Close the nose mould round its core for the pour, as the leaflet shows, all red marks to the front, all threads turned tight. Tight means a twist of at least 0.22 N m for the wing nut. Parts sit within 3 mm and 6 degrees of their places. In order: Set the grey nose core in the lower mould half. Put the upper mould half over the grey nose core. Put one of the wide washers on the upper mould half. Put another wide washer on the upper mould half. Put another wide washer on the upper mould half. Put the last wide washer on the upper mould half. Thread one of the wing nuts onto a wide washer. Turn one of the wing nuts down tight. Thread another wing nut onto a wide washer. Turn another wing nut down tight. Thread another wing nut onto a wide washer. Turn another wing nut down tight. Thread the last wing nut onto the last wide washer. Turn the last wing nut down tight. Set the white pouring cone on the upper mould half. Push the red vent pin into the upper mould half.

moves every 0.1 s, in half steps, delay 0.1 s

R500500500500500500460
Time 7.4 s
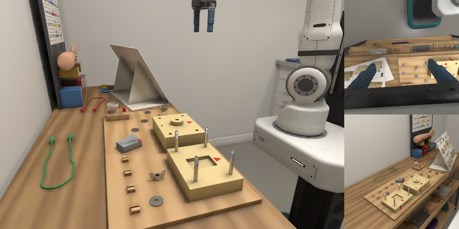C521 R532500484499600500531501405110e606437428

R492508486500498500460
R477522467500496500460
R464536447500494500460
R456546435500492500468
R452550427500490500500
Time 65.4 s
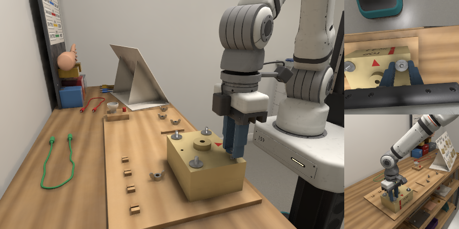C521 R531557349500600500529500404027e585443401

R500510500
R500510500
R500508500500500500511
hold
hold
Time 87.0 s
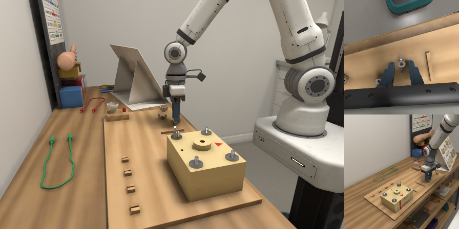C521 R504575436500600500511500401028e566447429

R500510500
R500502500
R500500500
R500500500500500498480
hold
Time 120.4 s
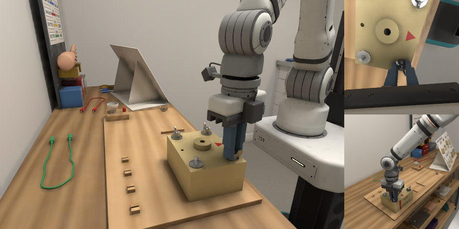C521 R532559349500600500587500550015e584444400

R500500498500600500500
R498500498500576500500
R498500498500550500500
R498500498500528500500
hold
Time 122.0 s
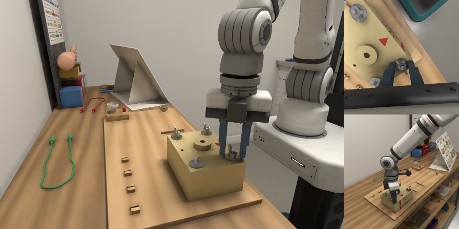C521 R531557349500600500596500473028e585443401

R491470530500512500500
R482486555500520500500
R474496575500528500500
R471498591500532500500
R471498595500534500500
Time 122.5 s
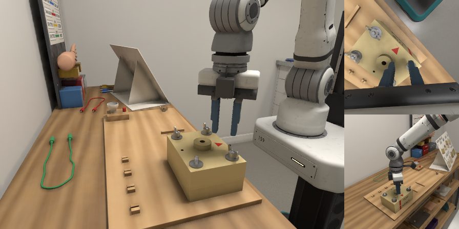C521 R528550360500600499591500459028e589441408

R469500597502536500500
R469500599502536500500
R467502599502536500500
R469504597502538500500
R469508597502538500500
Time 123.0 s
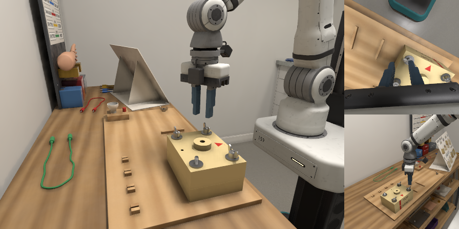C521 R519550386500600499573499431028e590439416

R467512597502536500500
R467518597502534502500
R467520597502536502500
R469520597502536500500
R467520597500536500500
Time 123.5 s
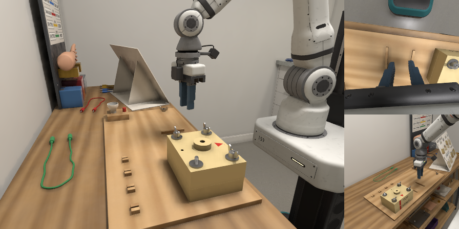C521 R511554412500600499546499411028e586440422

R467522597500536500500
R469522597502536500500
R467522597502536500500
R467522597502536500500
R467522597502536500500
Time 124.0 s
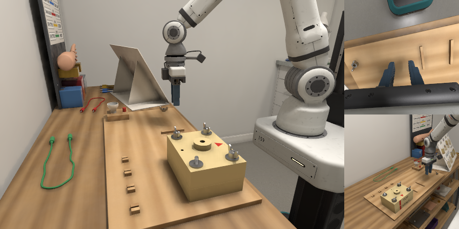C521 R503559439500600499513499401028e575444429

R467522595502534500500
R469520595502534502500
R469520593502534502500
R474516577502528500500
R482512555502520500500
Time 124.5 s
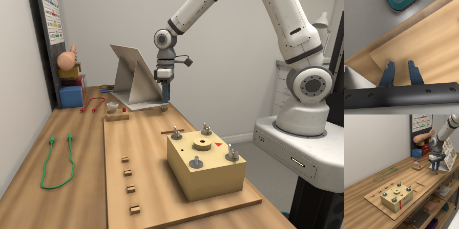C521 R494565464500600499481499402028e564450440

R491506528502512500500
R496502510
R498500500500500500500
hold
hold
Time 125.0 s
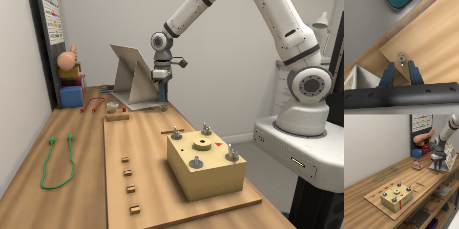C521 R492567472500600500471500404028e561452444

hold
hold
R500518500500496500500
R500536500500494500500
R500542502500496500500
R500538502
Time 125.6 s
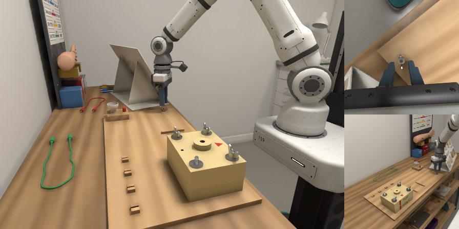C521 R492572472500600499474500403028e559454445

R502530500
R500522500
R500510500500498500500
R500502500
hold
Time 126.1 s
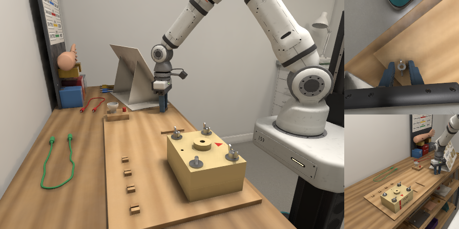C521 R492578472500600499475500403028e555456447

R502500500500500500480
hold
R500500500
hold
hold
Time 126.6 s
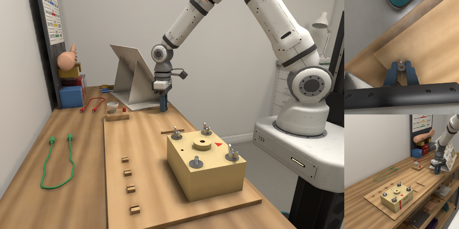C521 R492578472500600500475500403016e555456447

hold
R502480492500502500500
R503462480
R509460456500506500500
R512470432500508500500
R513474410500510500500
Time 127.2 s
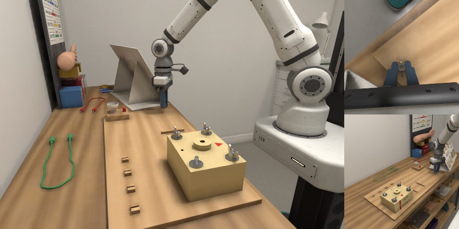C521 R493572467500600500473500404016e559453443

R517474397500512500500
R519474395500514500500
R517474395498514500500
R517472395498514500500
R517472393498514500500
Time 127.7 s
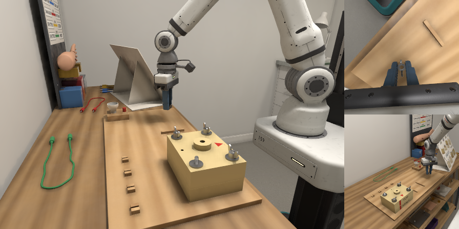C521 R497565441499600500462500407016e568447430

R517474393500512500500
R517474393500512498500
R517472393498514498500
R517472395498514500500
R517474395498512500500
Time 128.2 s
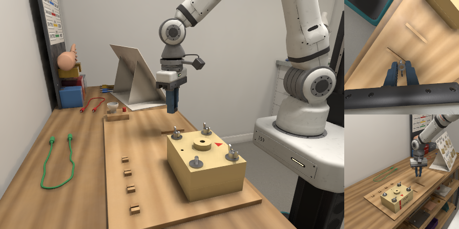C521 R502558412500600500451500413016e575443420

R517474393498512500500
R517478391498514500500
R517484391500514500500
R517490391500514500500
R517496389498514500500
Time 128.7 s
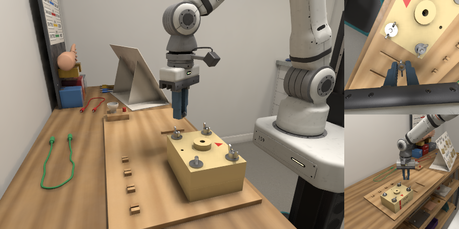C521 R506552383499600500440500420016e579443412

R517498389498514500500
R515502391498512500500
R515506395498512500500
R515508403500512498500
R512508430500510498500
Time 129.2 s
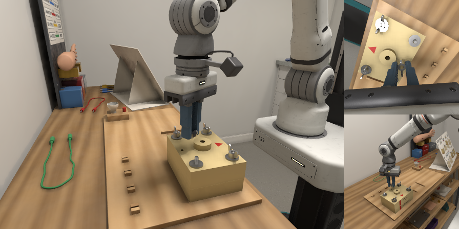C521 R511552354499600500431499428016e576446401

R507510458498506500500
R501506482
hold
hold
hold
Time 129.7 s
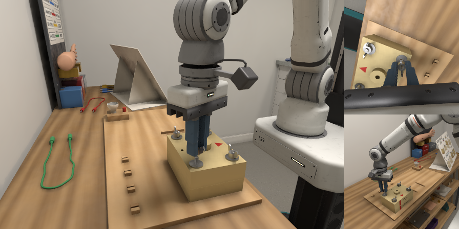C521 R512553343500600499428499431016e574448395

R500500500
R502504500
R502508500
R500508500
R500506500
R500506500
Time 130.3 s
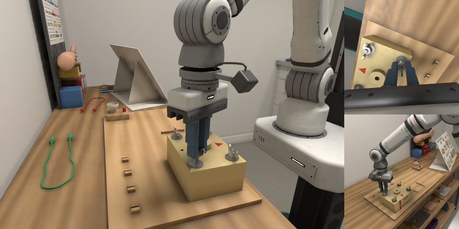C521 R512555343500600499428499431016e574449395

R500506500
R500508500
R500510500
R500510500
R500508500
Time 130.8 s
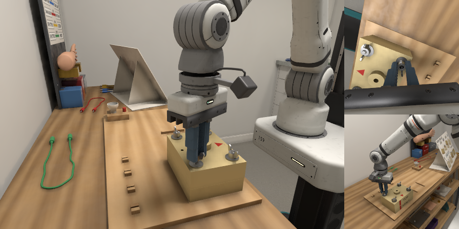C521 R512557343500600499428499431016e573449394

R500506500
R500502500
hold
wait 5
R500500500500538500500
R500500500500578500500
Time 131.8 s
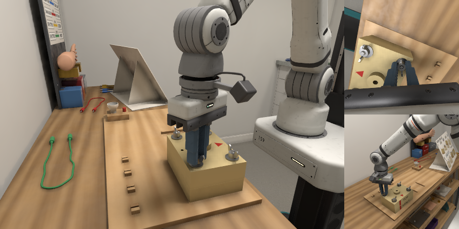C521 R513558343500600499428499431016e573449394

R500500500502600500500
R500500500502608500500
R500500500500612500500
R500500500500606500500
R500500500500566500500
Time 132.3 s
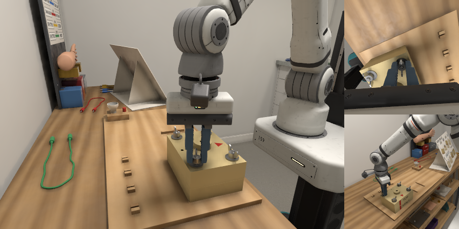C521 R512558343500600500401500513016e573449394

R500500500500524500500
hold
hold
R500500500500500500510
R500500500500500500509
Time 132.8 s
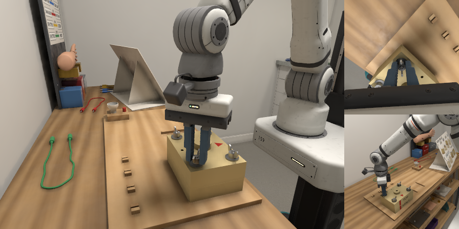C521 R512558343500600500409500541016e573450394

hold
hold
R500496500
R500478500
R498462502500500500475
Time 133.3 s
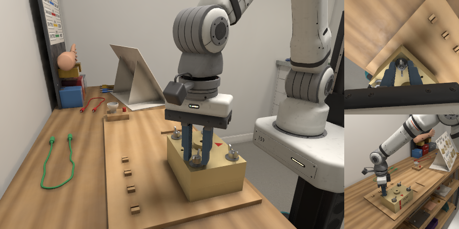C521 R512557343500600500409500541025e573450394

R488470512
R479490521
R479510517
R490522510
R510518514500492500500
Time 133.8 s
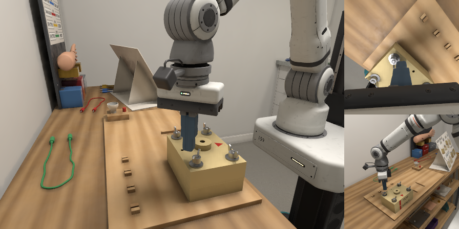C521 R509554347500600500409500541000e573449396

R529506517500484500500
R538498507500482500500
R540498489500482500500
R533500473500482500500
R521500463500482500500
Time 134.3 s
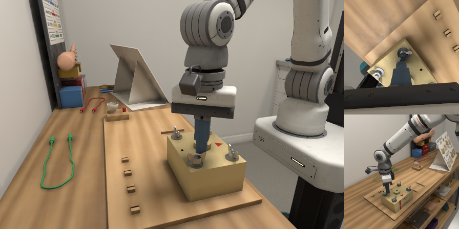C521 R516556347500600500404500528000e576447397

R501500458500482500500
R485500460500482500500
R471500469500482500500
R462500485500482498500
R458500503500482498500
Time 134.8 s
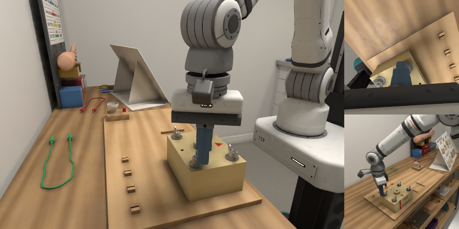C521 R514556338500600500401500512000e574450392

R461500517498482500500
R473500533498482502500
R489500542500482502500
R507500542500482500500
R523500537500482500500
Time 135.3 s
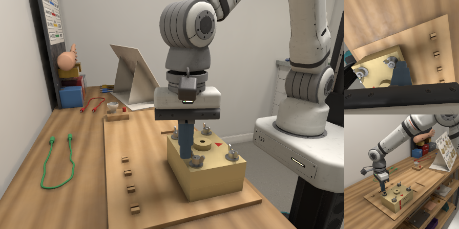C521 R507556345500600500400499495000e570451394

R537498523500482500500
R542498507502482500500
R542500491502482500500
R535500475500482500500
R519500463500482500500
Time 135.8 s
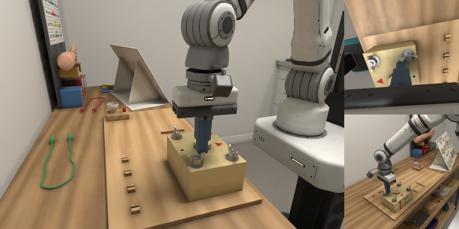C521 R516556347499600500402499478000e576447397

R503500456500482498500
R485500458500482498500
R471500469498482500500
R460500485498482500500
R456500499500482500500
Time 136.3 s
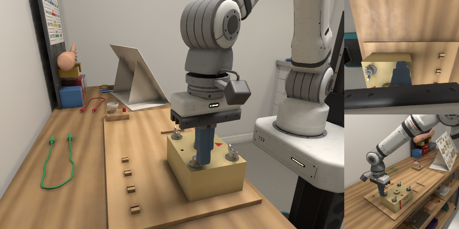C521 R514556338500600500408500462000e574450392

R463500519500482500500
R473500533498482500500
R489498540498482502500
R505500542500482500500
R525500535502482500500
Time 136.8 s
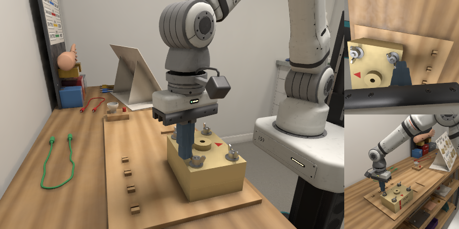C521 R507556345500600499415499447000e570451394

R535500525500482500500
R542498509500482500500
R542498491502482500500
R533500473502482500500
R521502463500482498500
